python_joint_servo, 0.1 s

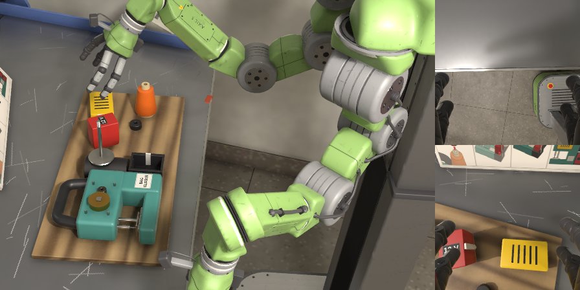R joints 0 -1 50 84 149 121 -144, 621 -153 148, 56 18 -81, 30 -95 0, 117, tips 18 -67 147, 18 67 146, -18 67 146, -18 -67 146. L joints 50 -33 79 79 120 159 150, 340 448 87, 20 0 -98, -8 -100 -1, 126, tips 18 74 147, 18 -74 147, -18 -74 147, -18 74 147. Torso joints 737. Base. Camera 339 1061 1008, -2 -75 -66, -100 -3 6
right.servo_j([0.004, -0.010, 0.864, 1.461, 2.607, 2.106, -2.520])
right.gripper.move(0.117)
right.move_thumb(0.018, -0.067, 0.147)
right.move_index(0.018, 0.067, 0.146)
right.move_middle(-0.018, 0.067, 0.146)
right.move_ring(-0.018, -0.067, 0.146)
left.servo_j([0.880, -0.580, 1.381, 1.372, 2.101, 2.777, 2.624])
left.gripper.move(0.126)
left.move_thumb(0.018, 0.074, 0.147)
left.move_index(0.018, -0.074, 0.147)
left.move_middle(-0.018, -0.074, 0.147)
left.move_ring(-0.018, 0.074, 0.147)
torso.move(0.737)
base.move(0.000, 0.000, 0.000)

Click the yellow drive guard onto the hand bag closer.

right.servo_j([0.044, -0.033, 0.787, 1.485, 2.661, 1.972, -2.440])
right.gripper.move(0.118)
right.move_thumb(0.018, -0.067, 0.146)
right.move_middle(-0.018, 0.068, 0.146)
